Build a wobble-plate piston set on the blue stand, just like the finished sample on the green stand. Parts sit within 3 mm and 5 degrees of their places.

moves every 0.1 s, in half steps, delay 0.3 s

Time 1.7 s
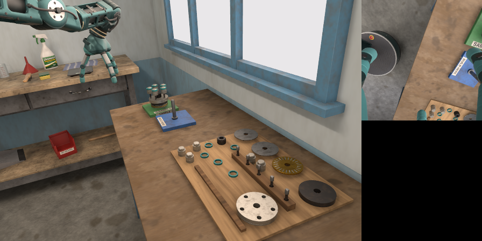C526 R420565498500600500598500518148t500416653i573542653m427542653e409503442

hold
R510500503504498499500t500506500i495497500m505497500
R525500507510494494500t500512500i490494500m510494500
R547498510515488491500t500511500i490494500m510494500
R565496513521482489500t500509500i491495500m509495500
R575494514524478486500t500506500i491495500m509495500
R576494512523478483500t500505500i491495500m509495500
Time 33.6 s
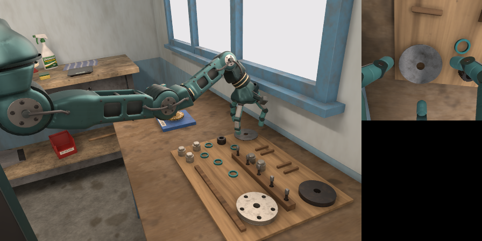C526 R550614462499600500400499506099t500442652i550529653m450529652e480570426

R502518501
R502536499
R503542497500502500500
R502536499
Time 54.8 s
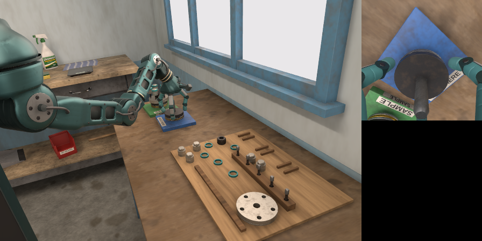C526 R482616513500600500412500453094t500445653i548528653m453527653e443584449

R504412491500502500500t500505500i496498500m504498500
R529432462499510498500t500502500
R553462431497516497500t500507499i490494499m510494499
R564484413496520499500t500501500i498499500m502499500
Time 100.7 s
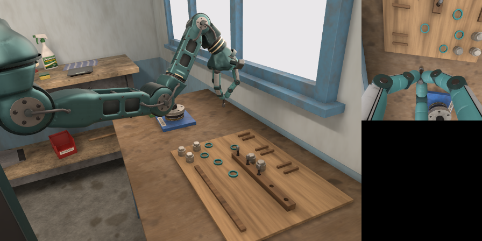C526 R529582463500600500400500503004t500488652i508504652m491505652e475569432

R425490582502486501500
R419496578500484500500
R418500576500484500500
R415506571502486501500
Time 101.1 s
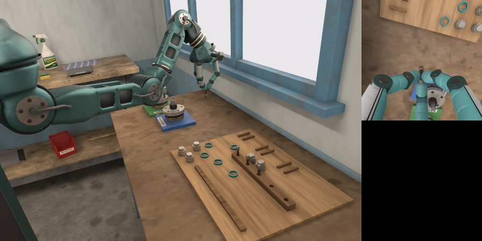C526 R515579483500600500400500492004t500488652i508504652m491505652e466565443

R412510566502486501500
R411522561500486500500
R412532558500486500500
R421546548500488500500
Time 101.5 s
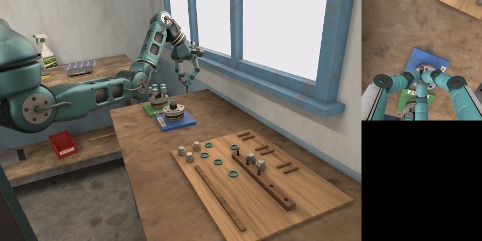C526 R497579500500600500402500480004t500488652i508504652m491505652e455562451

R437560535502490501500
R459564522
R480556511
R493538504500498500500
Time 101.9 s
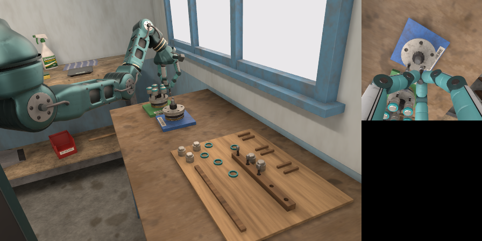C526 R479586513500600500404500471004t500488652i508504652m491505652e443565456

R498516499
Ri485490490m515490490
Ri485490490m515490490
Ri485490490m515490490
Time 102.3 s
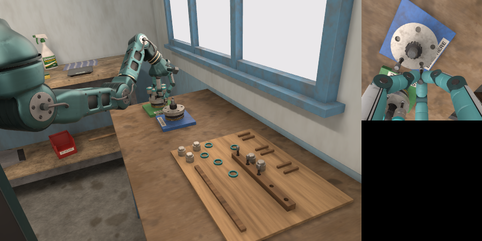C526 R473598516500600500405500468004t500488652i508504652m491505652e438573456

R502504501t500513493i485490490m515490490
R502512499i485490490m515490490
R501516498i485490490m515490490
R501516498i485490489m515490490
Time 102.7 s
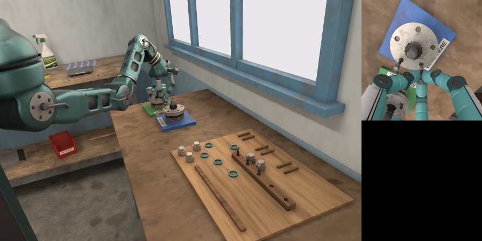C526 R473598516500600500405500467004t500488652i508504652m491505652e438573456

R500514500i485490489m515490490
R500516500i485490490m515490490
R500512500i485490490m515490490
R500506500i485490490m515490490
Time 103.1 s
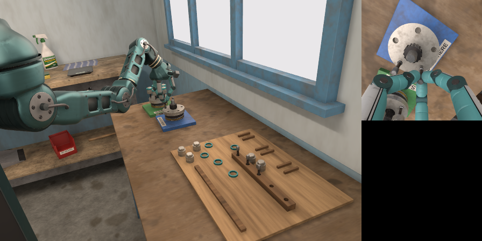C526 R473601516500600500405500467004t500488652i508504652m491505652e438575455

Ri485490490m515490490
Ri485490490m515490490
Ri485490490m515490490
Rt500507497i492495496m508495496
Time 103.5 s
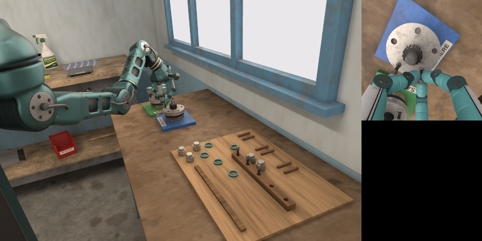C526 R473603516500600500405500467004t500488652i508504652m491505652e438576454

Rt500499500i499500500m501500500
R500500500i501500500m499500500
Rt500498500i501501500m499501500
R500500500t500498499i502501499m498501499
R500498500t500498499i502501499m498501499
R500492500t500495500i506504500m495503500
R500480500t500497501
R508466492500502500500
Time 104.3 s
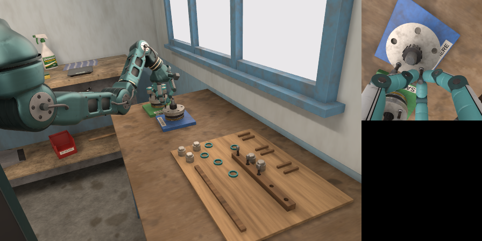C526 R473603516500600500405500467009t500486652i510506652m489506652e438576454

R525454478t500499501
R544456458500506500500
R564468438500508500500
R573484426500510500500
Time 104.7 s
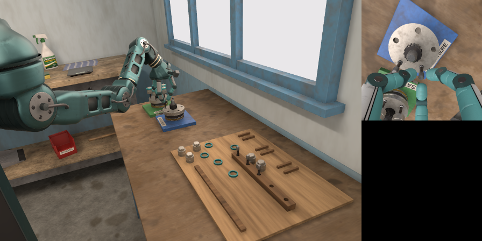C526 R474599515500600500405500468019t500482652i515509652m484509652e439574455

R577494421498510501500
R575502418498510501500
R573504418500512500500
R570508415500512500500
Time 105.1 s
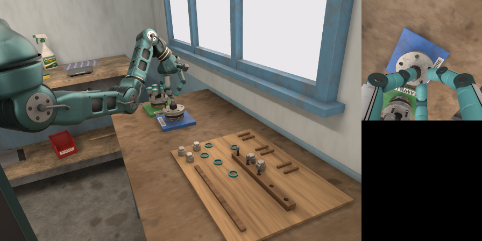C526 R486592503500600501404501473020t500481653i516509652m484509652e447576451

R568508414498512499500
R567510412498512499500
R565512412500512500500
R563514411500514500500
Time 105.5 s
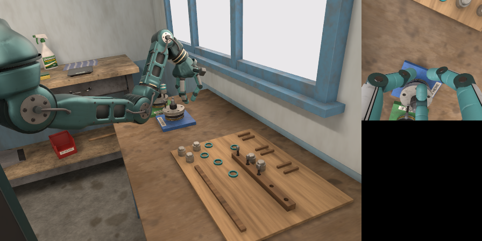C526 R502593485500600501402500481020t500481653i516509652m484509652e458582442

R561514411498514499500
R559514408498514499500
R555514407500514500500
R554514407500514500500
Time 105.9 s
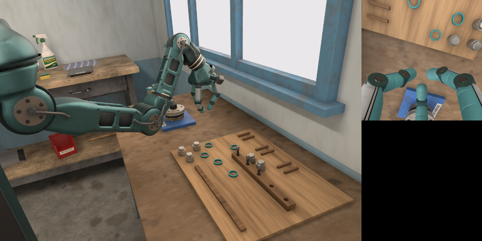C526 R515595465500600500400500491020t500481653i516509652m484509652e467587432

R552514404500514500500
R550516404498514499500
R548516403498516499500
R544514402500516500500
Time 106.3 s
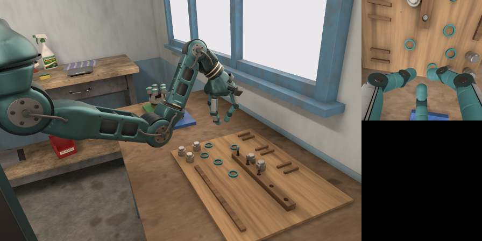C526 R527598444500600500400500502020t500481653i516509652m484509652e474590420

R543514400500516500500
R540514403501516498500
R536512410501516498500
R528510427498514499500
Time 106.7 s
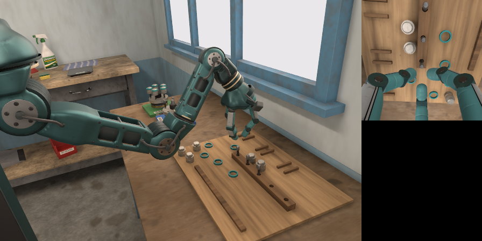C526 R537602423499600500401499513020t500481653i516509652m484509652e479593407

R520510449498510499500
R509510473500506500500
R503506490
hold
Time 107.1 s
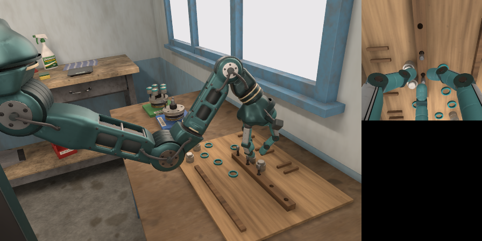C526 R545605404500600500403500524020t500481653i516509652m484509652e482593396

hold
R499518502
R498536501
R498542499
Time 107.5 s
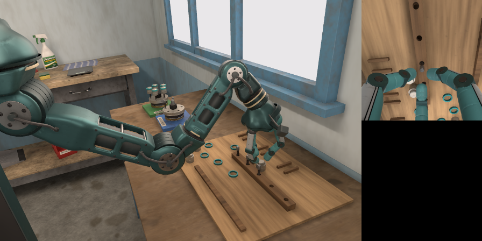C526 R546606400500600500404500527020t500481653i516509652m484509652e483594394

R500534500
R500522500
hold
hold
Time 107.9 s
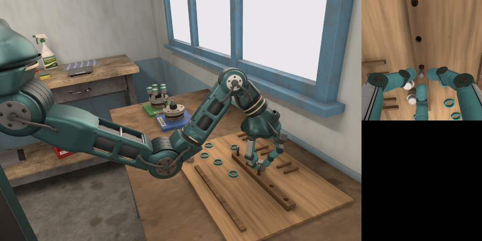C526 R546612400500600500404500527020t500481653i516509652m484509652e480597393

hold
Rt500505500i496498500m504498500
hold
Rt500506500m504498500
Rt500505500i496498500m504498500
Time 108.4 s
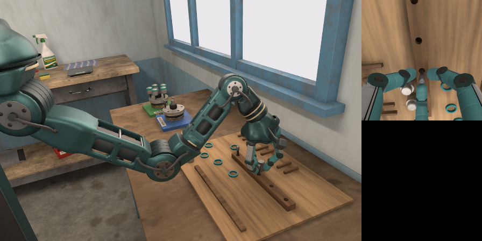C526 R546615400500600500404500527020t500481653i516509652m484509652e479599393

Rt500505500i496498500m504498500
Rt500506500i496498500m504498500
Rt500501500i499500500m501500500
Rt500506497i493496496m507496496
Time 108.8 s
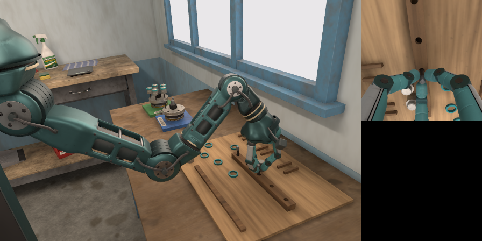C526 R546615400500600500404500527009t500488653i511507652m488507652e479599393

Rt500511493i486492491m514492491
Rt500515491i482490488m518490488
R500494500
R500484500t500513492
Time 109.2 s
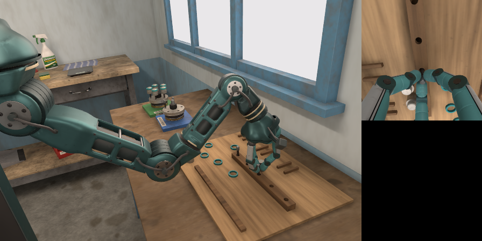C526 R546615400500600500404500527006t500490653i510506653m490506653e479599393

R499470502
R499454504t500513493
R494446521500496500500
R488446546500492500500
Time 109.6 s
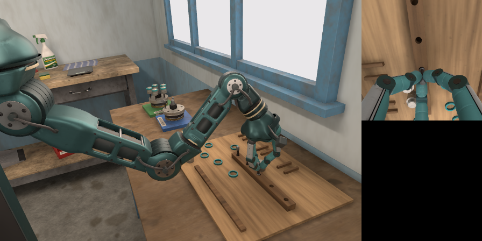C526 R546613400500600500404500527004t500491652i510506652m491505652e480598393

R481450573498488499500
R476458591498486499500
R470468600500484500500
R467474603502482501500
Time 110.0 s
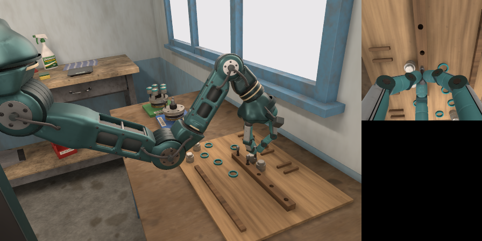C526 R544601407500600500403500523004t500491652i510506652m491505652e483592397

R465478602502482501500
R463482602500482500500
R460484603500482500500
R458488603500482500500
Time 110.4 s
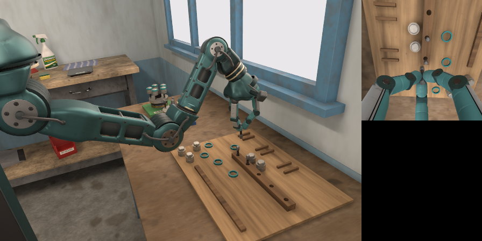C526 R538594429500600500401500511004t500491652i510506652m491505652e482587410

R457490600500482500500
R453492599502482501500
R451492599502484501500
R449494598502484501500
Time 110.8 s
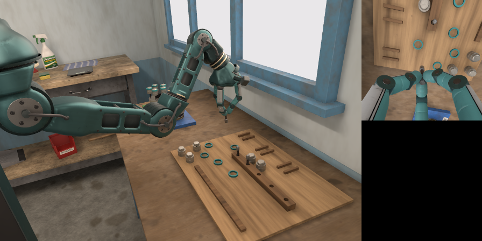C526 R530591451500600500400500497004t500491652i510506652m491505652e477583423

R448498596500484500500
R444498595500484500500
R442500594502484501500
R440502594502484501500
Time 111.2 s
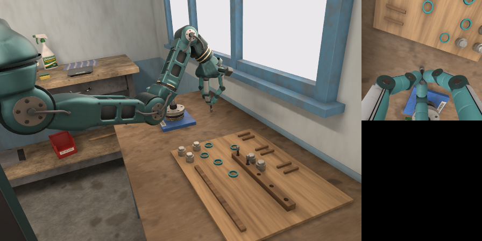C526 R519590473500600500401500484004t500491652i510506652m491505652e470578434

R439506591500484500500
R437508591501486498500
R438512585502486499500
R440518577502488501500
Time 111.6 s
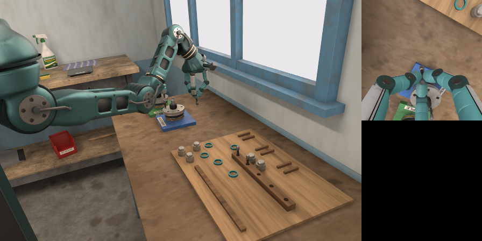C526 R507591494500600500404499472004t500491652i510506652m491505652e461572444

R453524560502490501500
R471530538
R487526517502498501500
R495512505
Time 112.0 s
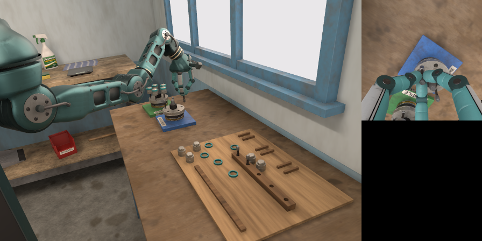C526 R494594512500600499407500463004t500491652i510506652m491505652e452565452

hold
hold
hold
R502508499
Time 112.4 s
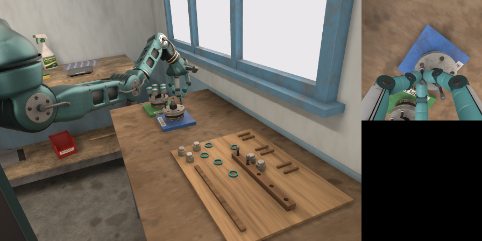C526 R491598516500600500408500461004t500491652i510506652m491505652e449565454

R502514499
R500516500
R500516500
R500516500
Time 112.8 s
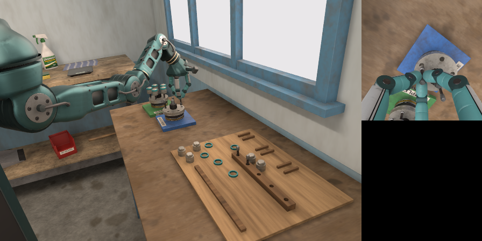C526 R492599516500600500408500461004t500491652i510506652m491505652e449566454

R500514500
R500508500
hold
hold
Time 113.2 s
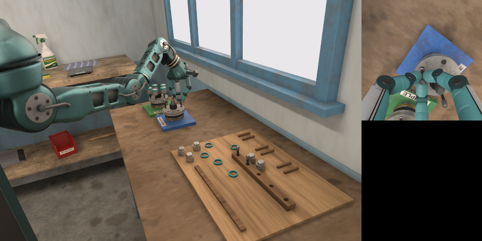C526 R492603516500600500408500462004t500491652i510506652m491505652e449568453

R500500500500498500500t500507497i491495495m509496495
Rt500501500i499500500m501500500
Rt500499500i501500500m499500500
Rt500499500i501501500m499501500
R500500500498502499500t500498499i502501499m498501499
